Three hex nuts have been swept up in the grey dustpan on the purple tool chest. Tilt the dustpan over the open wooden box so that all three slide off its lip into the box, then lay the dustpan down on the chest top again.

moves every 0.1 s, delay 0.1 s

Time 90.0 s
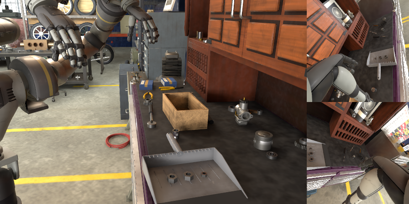C519 R455523392500600500578500438081t513490603i518589604m503590605r489590602l476588586e377495355 L489520479500600500422500562081t513510603i518411604m503411605r489410602l476412586e436528542

hold
L501500498501502499500t500497501i500503501m500504500r500504500l500503501
L504501494503505496500t500493501i500507501m500507500r500507500l500505503
L507502489505508494500t500490501i500510501m500510500r500510500l500507504
L509503485507511492500t500489500i500511500m500511500r500511500l500506503
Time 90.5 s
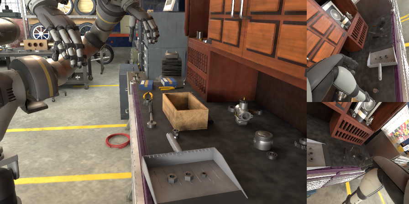C519 R455523392500600500578500438081t513490603i518589604m503590605r489590602l476588586e377495355 L490520478504600503425501566077t513506604i518416606m503416605r489415602l476415588e437527542

L510504484508513491500t500489500i500510500m500511500r500511500l500506503
L510504484508514490500t500489500i500510500m500511500r500511500l500507502
L510505484508515490500t500495500i500503500m500502500r500506500l500508502
L510506485508515491500t501482498i500509499m500505499r500505500l500508501
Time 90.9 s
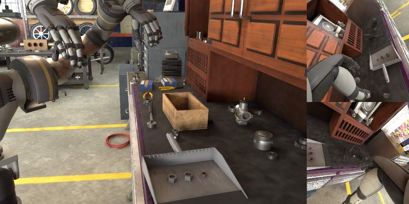C519 R455523392500600500578500438081t513490603i518589604m503590605r489590602l476588586e377495355 L495522471518598512439502579051t513492605i518429606m503429605r490429602l477424591e439524539

L510507485507515491500t500498500i500501500m500502500r500501500l500503500
L509508485507515491500t500497500i500502500m500502500r500502500l500502500
L509509486507516492500t499505500m500502500l500501500
L509509487507516492500i500501500m500502500
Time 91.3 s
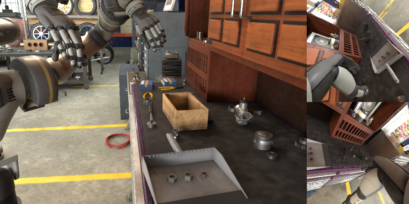C519 R455523392500600500578500438081t513490603i518589604m503590605r489590602l476588586e377495355 L500525465534592517458499591042t513486604i518432605m503431605r490431602l477430592e442524537

L509510488507516492500t500502500
L508511488507516492500
L508512488506516493500
L508512489506516493500
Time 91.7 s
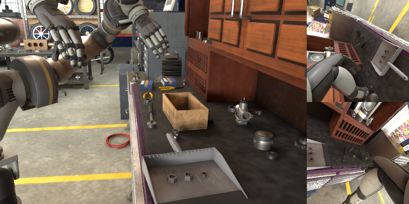C519 R455523392500600500578500438081t513490603i518589604m503590605r489590602l476588586e377495355 L504529460549586517480492598043t513489604i518433605m504433605r490432602l477431592e445525535

L508513490506517493500
L507514490506517493500
L507515491506517494500
L507515491506517494500
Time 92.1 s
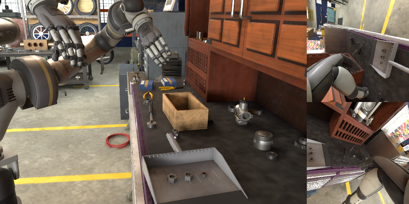C519 R455523392500600500578500438081t513490603i518589604m503590605r489590602l476588586e377495355 L507534455560579511504484599043t513489604i518433605m504433605r490432602l477431592e449528534

L507516492505517494500
L506517492505517493500
L506518493504517493500
L506519494504517494500
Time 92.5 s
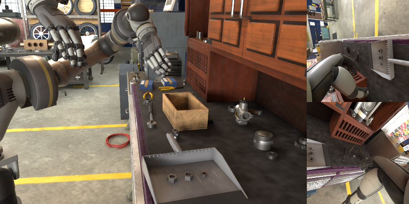C519 R455523392500600500578500438081t513490603i518589604m503590605r489590602l476588586e377495355 L511541452569572500526475593043t513489604i518433605m504433605r490432602l477431592e452532533

L506520495504518494500
L505520495504518494500
L505521495504517494500
L505522496503517494500
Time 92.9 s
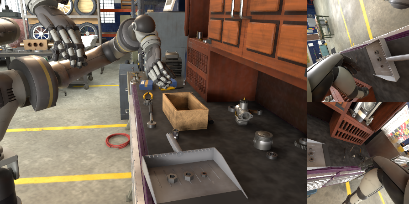C519 R455523392500600500578500438081t513490603i518589604m503590605r489590602l476588586e377495355 L513549449573566486546466582043t513489604i518433605m504433605r490432602l477431592e455538533

L504523497503518494500
L504523497503518494500
L504524498502518494500
L504525498502518494500
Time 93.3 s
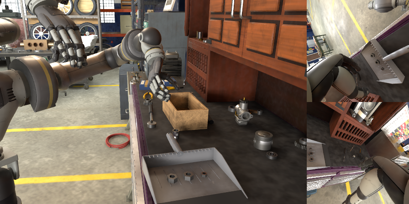C519 R455523392500600500578500438081t513490603i518589604m503590605r489590602l476588586e377495355 L515560447573560467564457564043t513489604i518433605m504433605r490432602l477431592e457547533

L504527499501518494500
L503527499501518493500
L503528500501518493500
L503528501500518493500
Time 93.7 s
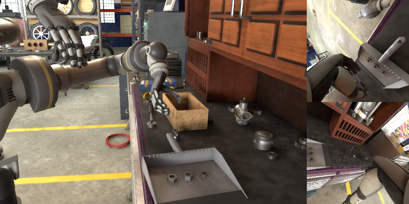C519 R455523392500600500578500438081t513490603i518589604m503590605r489590602l476588586e377495355 L516570446568555451573450547043t513489604i518433605m504433605r490432602l477431592e457553534

L502529501500518493500
L502530501500517493500
L502530502499517492500
L501529502498517492500
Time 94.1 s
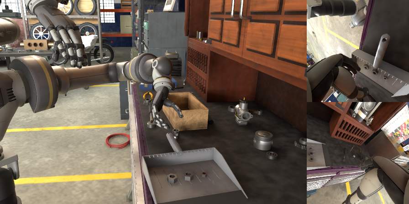C519 R455523392500600500578500438081t513490603i518589604m503590605r489590602l476588586e377495355 L517582446559548435577443528043t513489604i518433605m504433605r490432602l477431592e457561534

L501526502498514494500e498514500
L501520502499511495500
L500513501500507497500
hold
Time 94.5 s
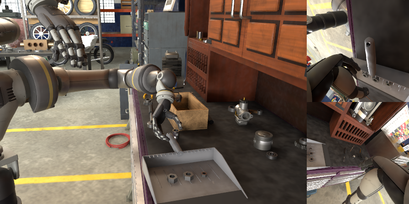C519 R455523392500600500578500438081t513490603i518589604m503590605r489590602l476588586e377495355 L517593446548541423576436513043t513489604i518433605m504433605r490432602l477431592e457568533

hold
hold
hold
L502509496e501506498
L503518492e503516494
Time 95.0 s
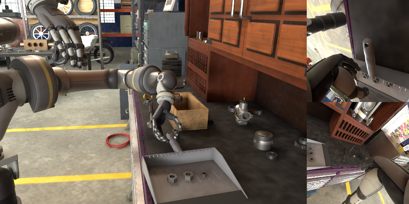C519 R455523392500600500578500438081t513490603i518589604m503590605r489590602l476588586e377495355 L517593446548542423576436513043t513489604i518433605m504433605r490432602l477431592e457568533

L505525491
L506526494t500498500i500502500m500501500r500502500l500501500
L507523499t500495500i500505500m500505500r500505500l500505500
L507519501i500505500r500505500
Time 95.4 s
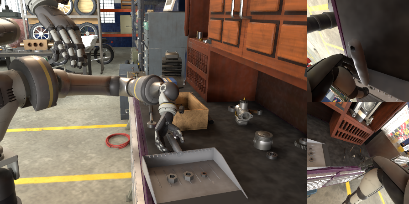C519 R455523392500600500578500438081t513490603i518589604m503590605r489590602l476588586e377495355 L519603443548542423576436513042t513488604i518434605m504433605r490433602l477431592e458575530

L506510501500500499500t500496500i500505500m500505500r500505500l500505500
L502504500t500496500i500505500m500505500r500505500l500505500
Lt500496500i500505500m500505500r500505500l500505500
Lt500496500i500505500m500505500r500505500l500505500
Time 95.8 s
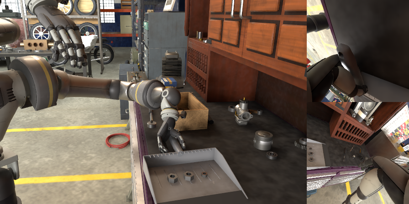C519 R455523392500600500578500438081t513490603i518589604m503590605r489590602l476588586e377495355 L521607443548541423575436513030t513483604i518440605m504440605r490439602l477438592e459578529

Lt500496500i500505500m500505500r500505500l500505500
Lt500499500i500505500m500505500r500505500l500505500
Lt500501500i500506500m500505500r500505500l500505500
Li500506500m500499500r500505500l500505500
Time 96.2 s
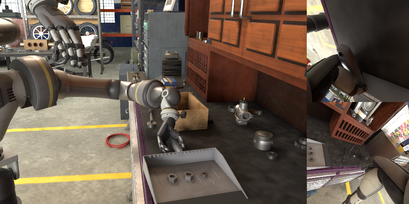C519 R455523392500600500578500438081t513490603i518589604m503590605r489590602l476588586e377495355 L521607444549541423575436513022t513481605i518446606m504445605r490446602l477444592e459578529

Li500506500m500499500r500505500l500505500
Li500506500r500505500l500505500
Li500506500r500505500l500505500
Lt500498500m500501500r500504500l500504500
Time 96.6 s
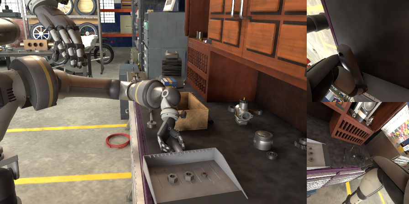C519 R455523392500600500578500438081t513490603i518589604m503590605r489590602l476588586e377495355 L521607444549541423575436513020t513482605i518453606m504444605r490452602l477450592e459578529

Lt500488498i500505498m500504499r500503500l500503500
Lt501480495i499509495m500506498
L500498500t500487497i499505497m500504499
L499488500498500500500t500488497i499504498m500505498r500503499
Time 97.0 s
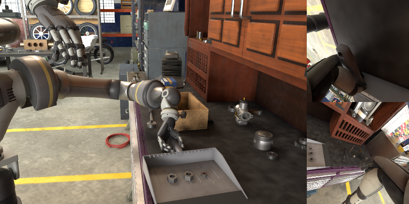C519 R455523392500600500578500438081t513490603i518589604m503590605r489590602l476588586e377495355 L521607444549541423575436513013t514477604i517458604m503445605r490455603l477454592e459578529

L498476500495500499500t499487496i500505497m500507497r500504498
L495466500492500498500t499485496i500508497m500508497
L492461500490501497500t499483494i499509496m501510496r501505498
L491462500493501498500t499481493i499510495r501506498e494492508
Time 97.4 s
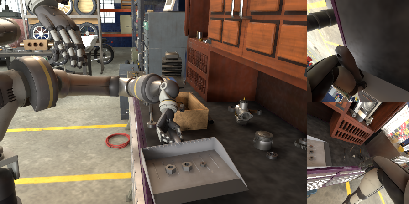C519 R455523392500600500578500438081t513490603i518589604m503590605r489590602l476588586e377495355 L520597443549535420574436518012t515475604i518457605m503445605r489454602l477454592e458576531

L491468499496500499500t499480493i499511495m501510496e497493505
L494481499t499481493
hold
hold
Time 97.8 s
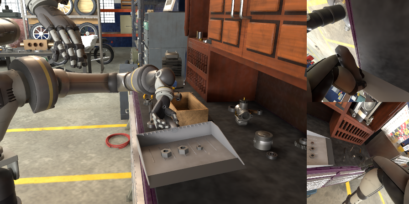C519 R455523392500600500578500438081t513490603i518589604m503590605r489590602l476588586e377495355 L516586443549531419574435520011t515475603i519457604m504445605r489454603l477454592e456572533

L500499500498500500500
hold
L500497500t497481493r502506497
L499488502498497501500
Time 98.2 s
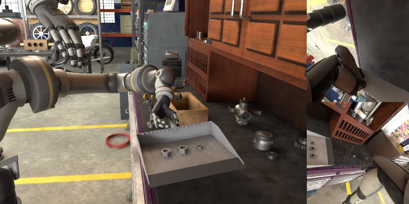C519 R455523392500600500578500438081t513490603i518589604m503590605r489590602l476588586e377495355 L517586443549531419574436520011t515475603i520457604m504445605r489454603l477454592e456573533

L498476504497493502500
L497466506495490505500i497509496r501508496
L497462508493488509500
L498464508491488512500
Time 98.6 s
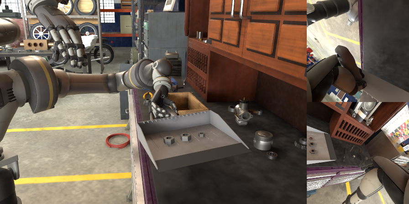C519 R455523392500600500578500438081t513490603i518589604m503590605r489590602l476588586e377495355 L516575445556531423574441531011t515475603i519457605m504445605r489454603l477454592e456573534

L498470508490489513500
L498475508489489512500
L497478507488490512500t496481493i499510495
L497482507488490511500
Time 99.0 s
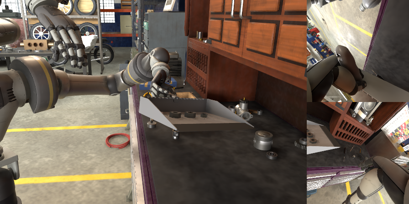C519 R455523392500600500578500438081t513490603i518589604m503590605r489590602l476588586e377495355 L515563449563532429577461550011t515475603i518457605m503445605r489455602l477454592e455575534

L497484507488489510500e493514501
L497488508488487508500e491517501
L496490509490485506500e489521501
L495494509493483504500
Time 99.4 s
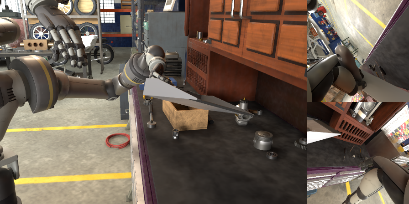C519 R455523392500600500578500438081t513490603i518589604m503590605r489590602l476588586e377495355 L514557453570531436571481568011t514475604i518457604m503445605r489455602l477454592e452581534

L494496508496482501500
L493498507498481500500t495481493i499509496r502508496
L493499507499481499500
L493499507499481499500
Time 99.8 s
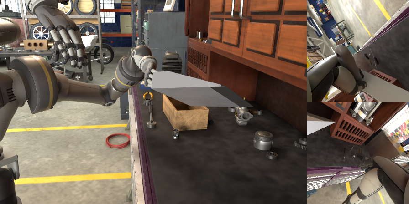C519 R455523392500600500578500438081t513490603i518589604m503590605r489590602l476588586e377495355 L512556457584531456550486585011t515475604i518457604m503446605r489455602l477454592e448588535

L494499507499481498500
L493499506500481498500
L493500506500481499500
L493500506500481499500t494481493i498508497m501510496
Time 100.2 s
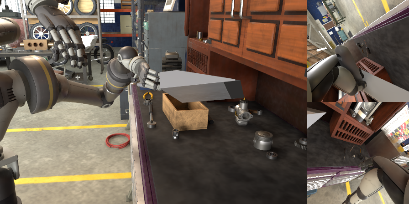C519 R455523392500600500578500438081t513490603i518589604m503590605r489590602l476588586e377495355 L510556461594531484521486597011t515475604i518457604m503446605r489455602l477454592e444590536

L494502506501481500500
L494503505503482501500
L494503505504482503500
L494503504505483505500
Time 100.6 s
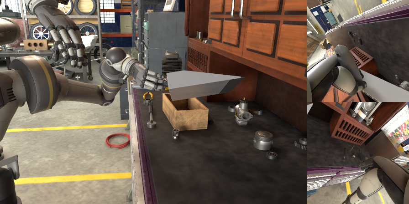C519 R455523392500600500578500438081t513490603i518589604m503590605r489590602l476588586e377495355 L507557464594533508498484599012t515476604i517457605m504446605r489455602l477454592e444588537

L495504504506484507500t493480493i500509496
L496504504507484508500
L495504504507484508500
L495503503506485509500
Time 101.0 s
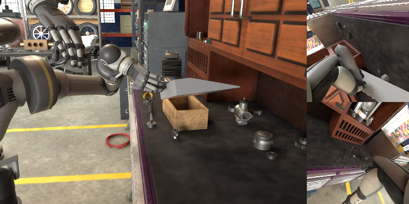C519 R455523392500600500578500438081t513490603i518589604m503590605r489590602l476588586e377495355 L505560466585542533477474594012t514476604i518457604m504446605r489455602l477454592e450576537

L496503503505485509500
L496503504505484509500
L495503504504484509500
L495501504503484507500
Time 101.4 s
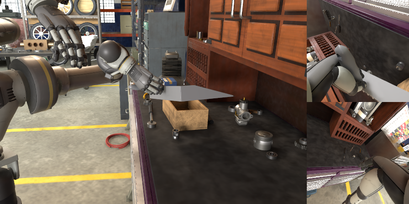C519 R455523392500600500578500438081t513490603i518589604m503590605r489590602l476588586e377495355 L503562469568550554461463584012t514476604i519457604m504446605r489455602l477454592e455561536

L495501505502484505500
L496500504501486503500t492480492i498507497
L497500503501490502500
L498500501501494500500
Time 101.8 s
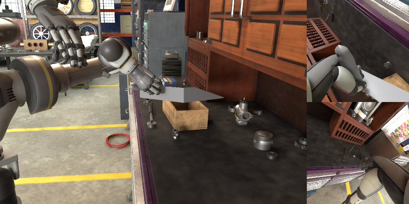C519 R455523392500600500578500438081t513490603i518589604m503590605r489590602l476588586e377495355 L501562471551554567447458574012t514476604i518457605m504446605r489455602l477454592e458550533

L499499500501498499500
hold
L500499500
L501498500501500500500
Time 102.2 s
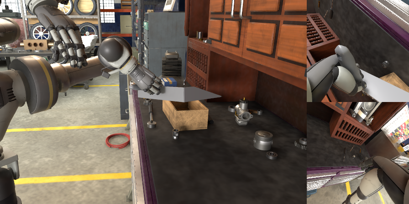C519 R455523392500600500578500438081t513490603i518589604m503590605r489590602l476588586e377495355 L500562471548554569445458572012t514476604i517457605m504446605r489455602l477454592e459548532

L504490503497500503500
L508481506492500506500
L513478510487499508500
L516478513486499510500
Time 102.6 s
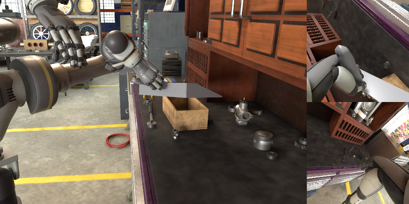C519 R455523392500600500578500438081t513490603i518589604m503590605r489590602l476588586e377495355 L503558473544562564447460575012t514476604i517457605m504446605r489455602l477454592e458548533

L519476515487499511500
L520473515489499512500
L521470517489500513500
L522469519489500513500
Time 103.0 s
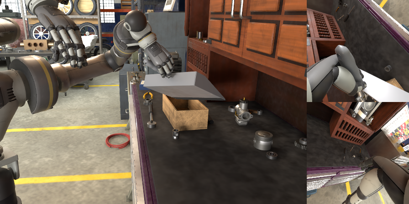C519 R455523392500600500578500438081t513490603i518589604m503590605r489590602l476588586e377495355 L510548479530581550452467582012t514476604i517457605m504446605r489455602l477454592e457548533

L524472521489500513500t491480492r502509495
L525474521489500513500e504477489
L525478521490500513500
L523482518491500511500t493480492i500506497r501509495
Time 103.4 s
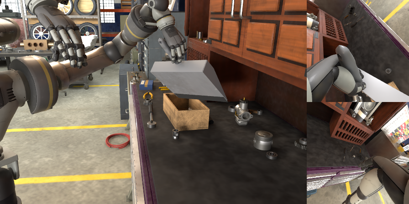C519 R455523392500600500578500438081t513490603i518589604m503590605r489590602l476588586e377495355 L520537487513593535459473587012t512476604i517457604m504446605r490454602l477454592e458538530

L514489512495500506500
hold
L500499501500499499500t495479493i499504499r501508496
hold
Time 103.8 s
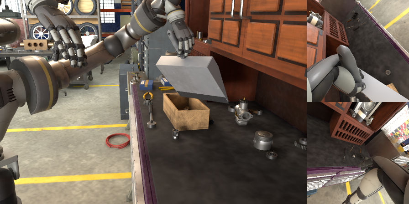C519 R455523392500600500578500438081t513490603i518589604m503590605r489590602l476588586e377495355 L525534491505596528461476589012t511477604i518458604m504446605r489454602l477454592e459532526

hold
L495500498503501497500
L489501496506501494500t496479492i500506497
L486504493510503491500
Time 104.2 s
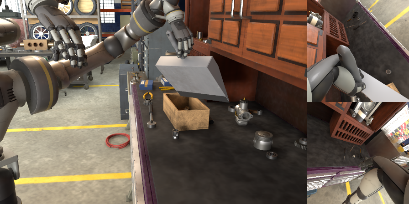C519 R455523392500600500578500438081t513490603i518589604m503590605r489590602l476588586e377495355 L524534491508595530461475588013t511476604i517457605m504446605r489454602l477454592e459533527

L486507491512505489500
L487512488512508488500
L489516486510511488500t497479493i499504499m500510496r502509495
L490519485509513489500
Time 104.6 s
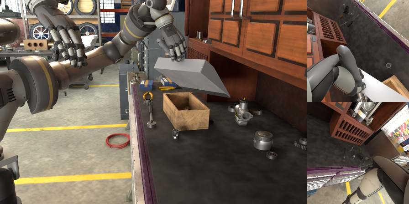C519 R455523392500600500578500438081t513490603i518589604m503590605r489590602l476588586e377495355 L518538487525586544464467587012t511476604i518458604m504446605r489453602l477454592e458538530

L492520484509513489500
L493521483508514489500i499506498r501507496
L494521483507515490500
L495522483506516491500
